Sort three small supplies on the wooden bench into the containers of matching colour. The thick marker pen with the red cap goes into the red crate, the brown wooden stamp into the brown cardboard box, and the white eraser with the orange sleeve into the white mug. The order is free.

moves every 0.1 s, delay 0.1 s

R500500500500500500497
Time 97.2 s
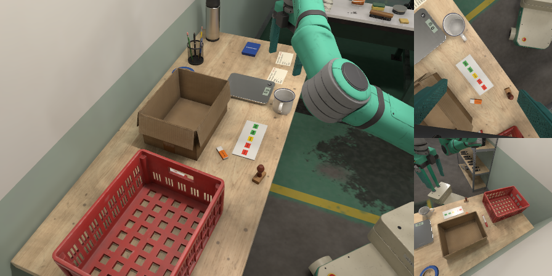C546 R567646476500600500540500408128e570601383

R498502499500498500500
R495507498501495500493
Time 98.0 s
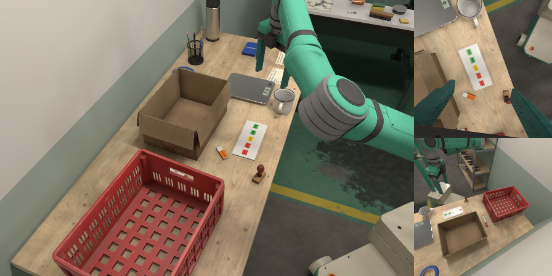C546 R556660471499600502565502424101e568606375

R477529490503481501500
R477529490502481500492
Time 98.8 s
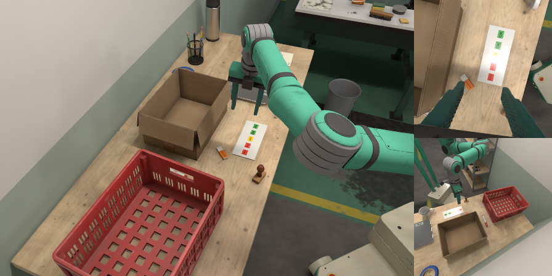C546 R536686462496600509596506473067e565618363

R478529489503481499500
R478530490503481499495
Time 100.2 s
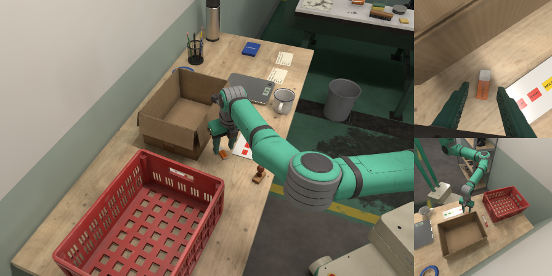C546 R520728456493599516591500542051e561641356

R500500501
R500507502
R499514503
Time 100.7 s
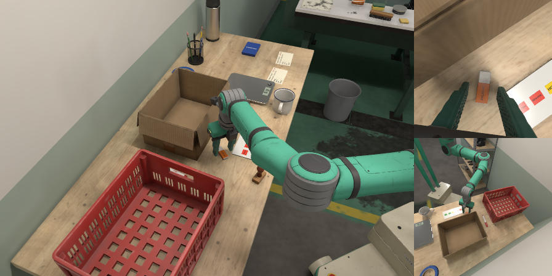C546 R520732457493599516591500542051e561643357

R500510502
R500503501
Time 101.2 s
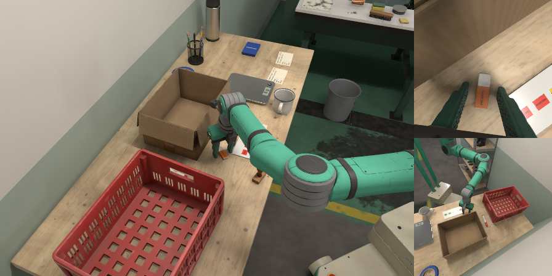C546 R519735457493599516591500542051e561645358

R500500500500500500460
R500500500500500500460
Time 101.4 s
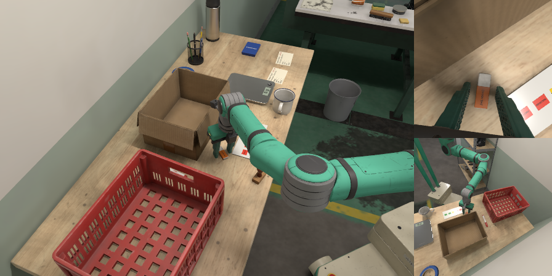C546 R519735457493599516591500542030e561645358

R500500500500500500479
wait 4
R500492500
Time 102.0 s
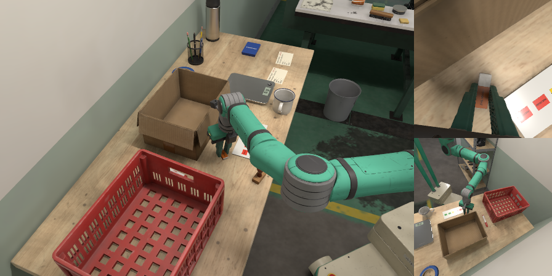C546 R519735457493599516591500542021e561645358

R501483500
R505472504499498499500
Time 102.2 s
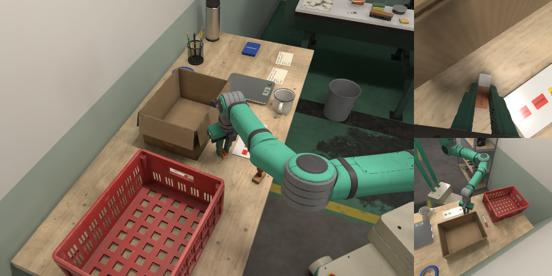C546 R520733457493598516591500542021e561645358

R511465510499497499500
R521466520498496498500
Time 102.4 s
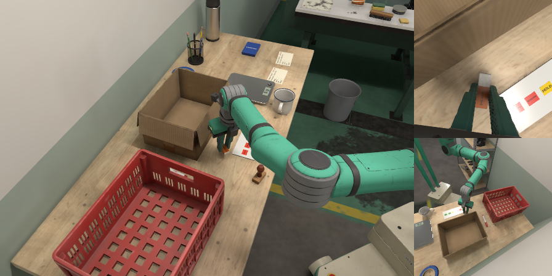C546 R521726459493599515590500544021e561641359

R530473528497495498500
R535481534497496498500
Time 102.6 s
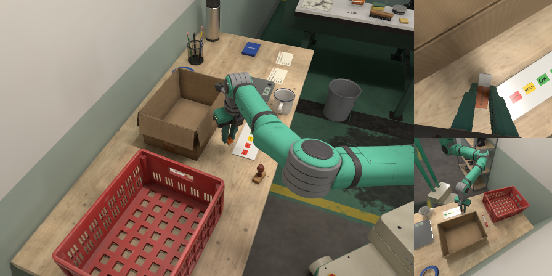C546 R526719463494599513588499547021e561636362

R536486535498496498500
R537490536498496498500
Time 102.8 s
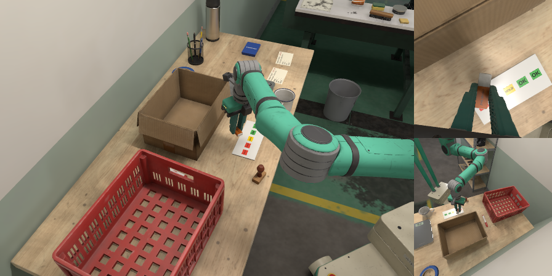C546 R534716471494599511587499549021e561632368

R538491536498496498500
R538491536498496498500
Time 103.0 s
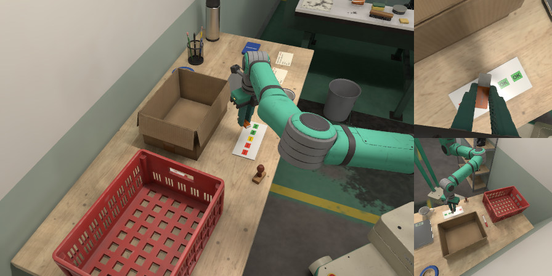C546 R542714479496599509585499552021e560630376

R537490536499496499500
R538491536499497499500
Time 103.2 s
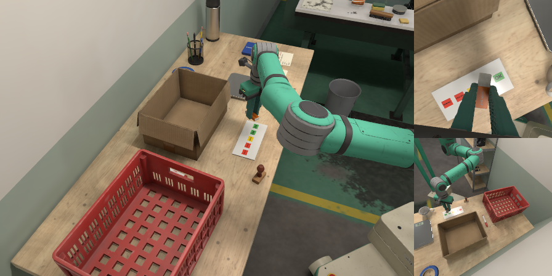C546 R550711487496600508584499555021e561628384

R538491536498497498500
R537491536498496498500
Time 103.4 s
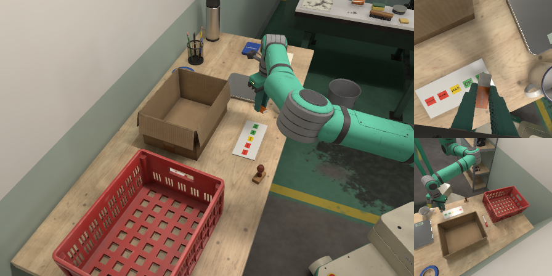C546 R559710495497600507582499557021e562626392

R537491536498496499500
R537491536498496499500
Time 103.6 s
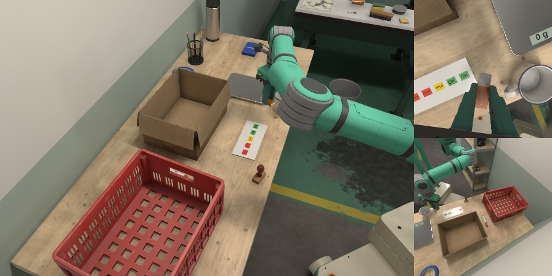C546 R567707503498600505580499560021e563625401

R537493536498496499500
R536497534498496499500
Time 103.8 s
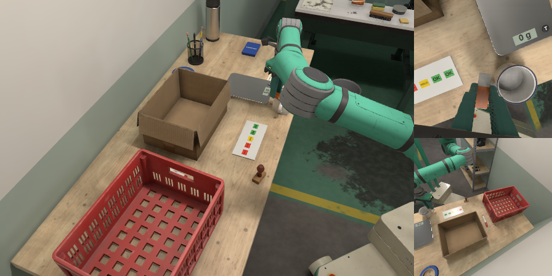C546 R575706511499600503578499562021e566624411

R532501530499496499500
R521506520499497499500
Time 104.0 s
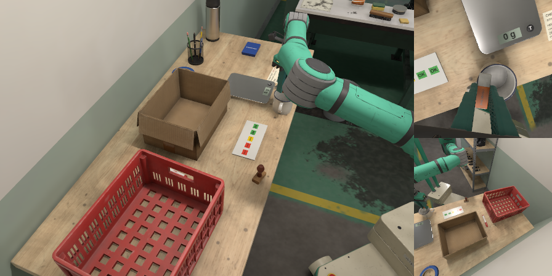C546 R582705518499600501576500564021e569624420

R509510509
R503508503
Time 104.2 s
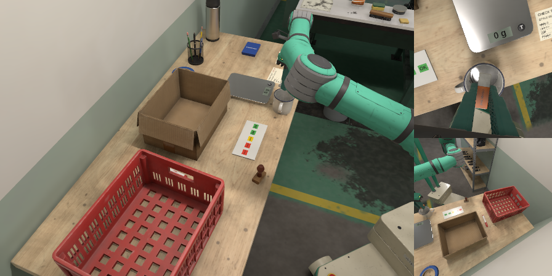C546 R586707522500600500575500566021e572625426

hold
hold
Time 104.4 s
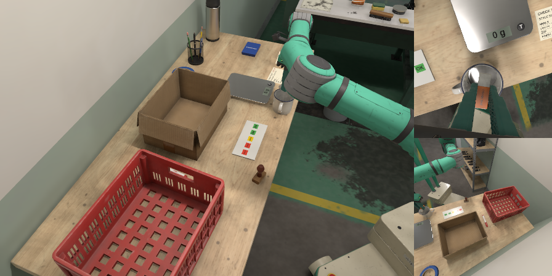C546 R586709522500600500575500566021e572626427

hold
R499506499
R498514499
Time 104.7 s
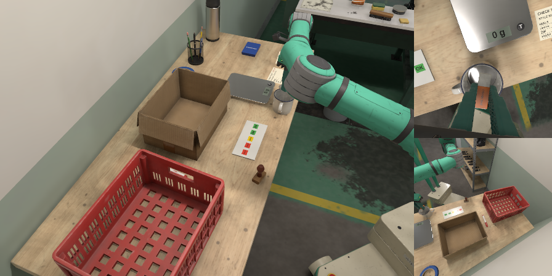C546 R586709522500600500575500566021e572626427

R499522499
R500526500
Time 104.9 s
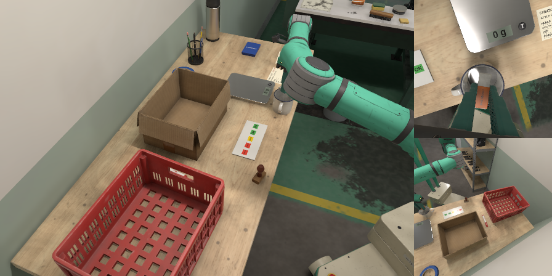C546 R586712522500600500575500566021e571628427

R500529500
R500529500
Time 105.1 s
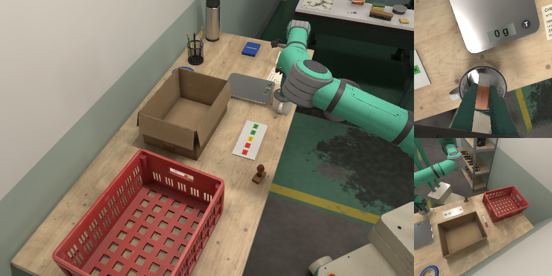C546 R586717522500600500575500566021e571631427

R500526500
R500523500
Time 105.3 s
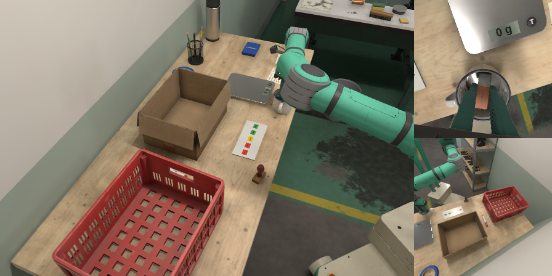C546 R586724522500600500575500566021e570634428

R500518499
R500513500
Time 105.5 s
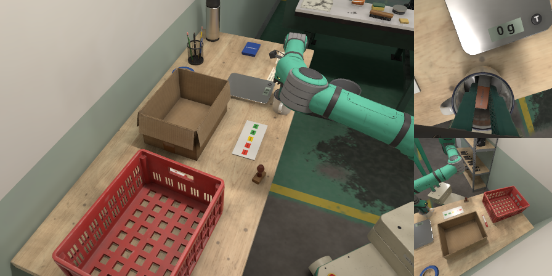C546 R586729522500600500575500566021e570637428

R500507500
R500502500
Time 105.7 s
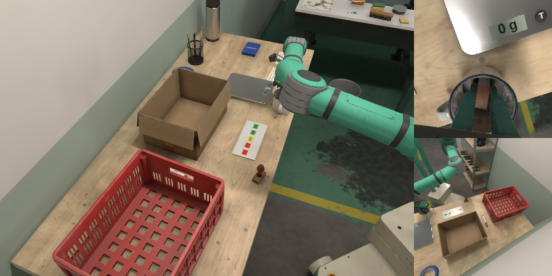C546 R586732522500600500575500566021e570639429

hold
hold
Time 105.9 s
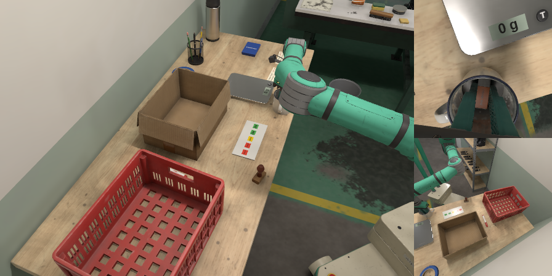C546 R586733522500600500575500566021e570639429

R500500500500499500510
R500500500500499500509
hold
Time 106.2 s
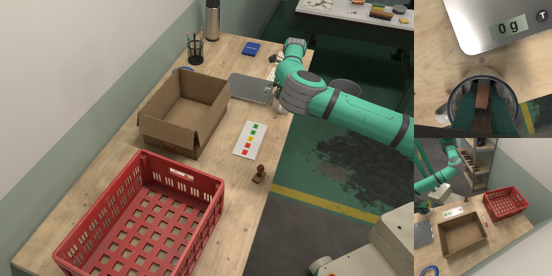C546 R586733522500600500575500566029e570639429

hold
hold
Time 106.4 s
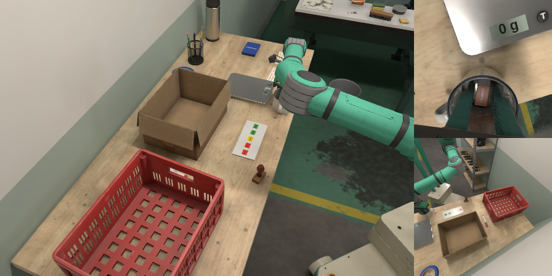C546 R586733522500600500575500566030e570639429

hold
R500492499
R500483500
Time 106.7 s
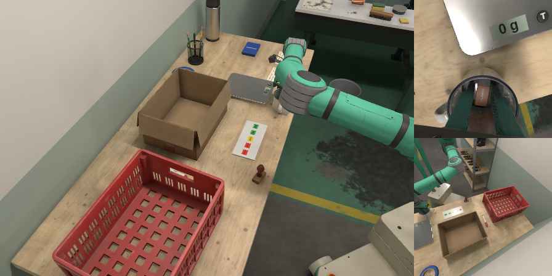C546 R586733522500600500575500566030e570639429

R500471500
R500462500
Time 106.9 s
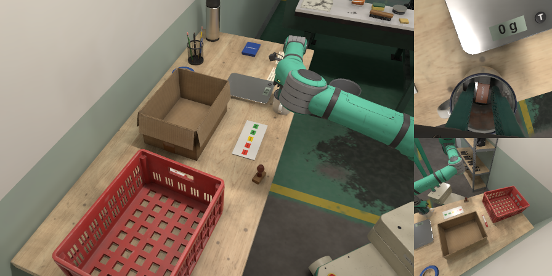C546 R586729522500600500575500566030e570637428

R499455499
R498453496500498501504
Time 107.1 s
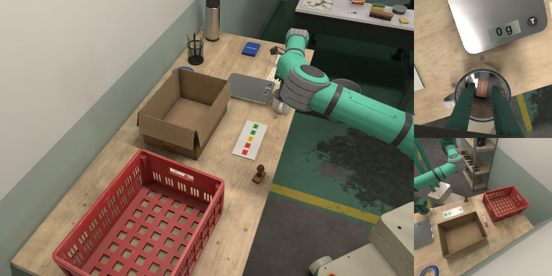C546 R586721522500600501575500566030e571633427

R494457484501496503500
R490463470502495504504
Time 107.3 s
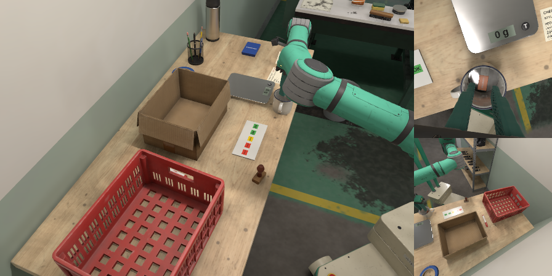C546 R586711521499600501574500567033e571627426

R486473459502494504500
R485484453502495503500e488487450
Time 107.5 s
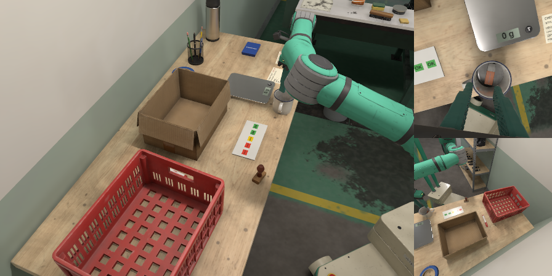C546 R584703515496600503571501570037e570620419

R484492450502495503500e488494448
R484495449501495502504e489500447
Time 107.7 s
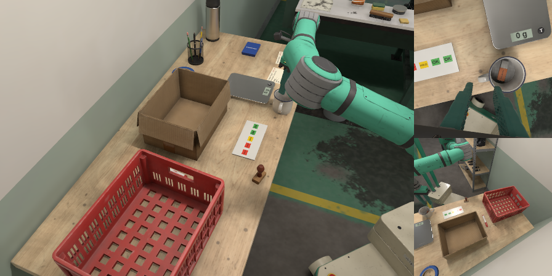C546 R580699505492600504568502573037e567616407

R484496449501496502500e492500447
R483497449501496503503e495500446
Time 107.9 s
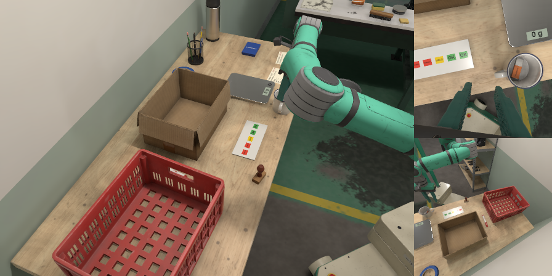C546 R577697494490599506566502576041e565616396

R484496449502495503500e495511445
R483497449502495502500e498513444
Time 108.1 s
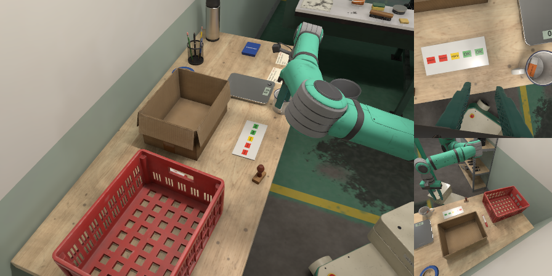C546 R574697483488599507563503577044e564616383

R483497449501496502500e504505444
R484496450501496503505
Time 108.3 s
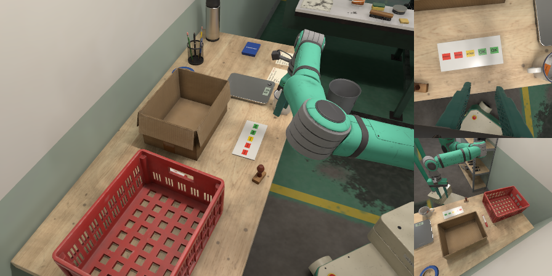C546 R570696471486599508560502580044e563619370

R484497449502495503500
R484497449502495503500
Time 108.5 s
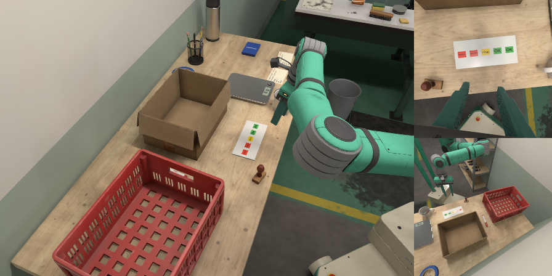C546 R566695460483598509558503582049e565619358

R484499449502495503500
R484503450502495503504
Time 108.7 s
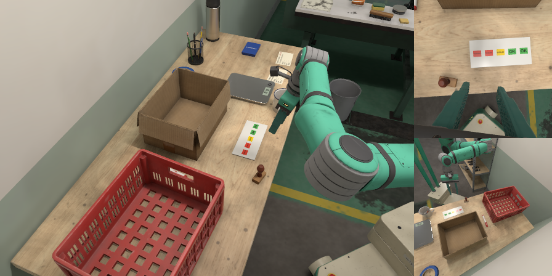C546 R563695449480597510554502584049e569619346

R484512453503495503500
R486522459503495503500
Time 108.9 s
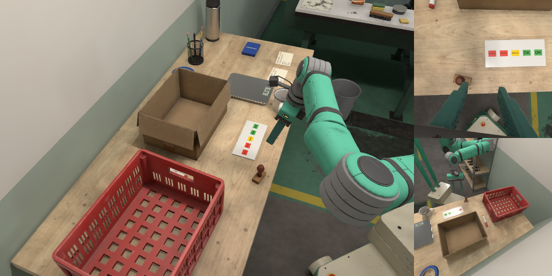C546 R560695438477597511551502586053e574620333

R490533473502495503500
R493539489502496502500
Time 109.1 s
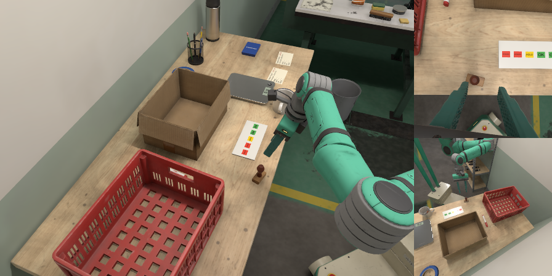C546 R556700429475596513548500588053e579624323

R494533499
R495521501
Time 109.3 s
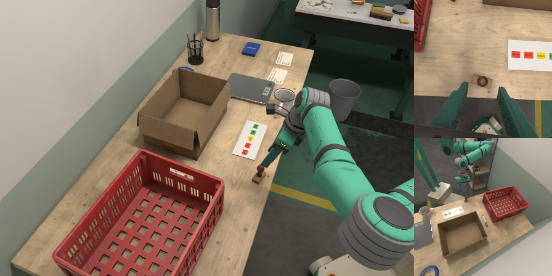C546 R555708426473595514545500589053e579629320

R498510502
R499503500
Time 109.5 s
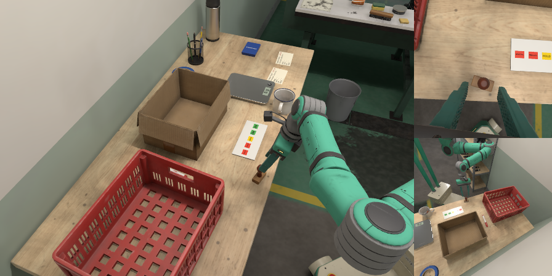C546 R554713427473595514545500589053e578632321

hold
hold
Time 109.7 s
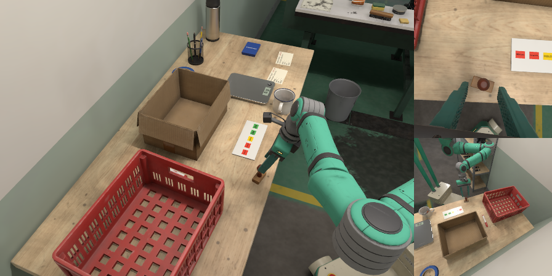C546 R554714427473595514545500589053e578633321

R498506502
R496513503
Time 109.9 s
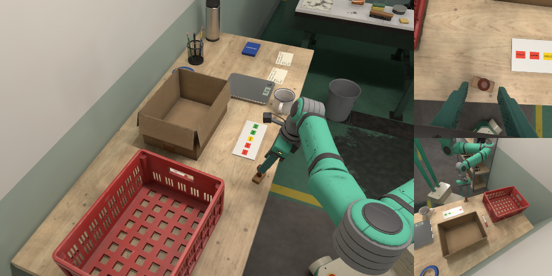C546 R553714427473595514545500589053e578633321

R493522504
R492527505
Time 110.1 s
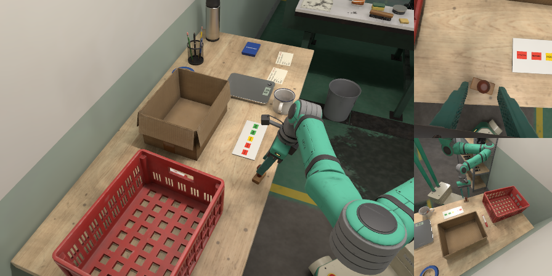C546 R552718427473595514545500589053e577635322

R493524504
R495517502
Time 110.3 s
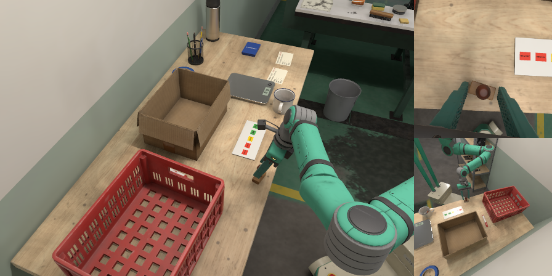C546 R551724429473595514545500589053e575639323

R498509501500500501500
hold
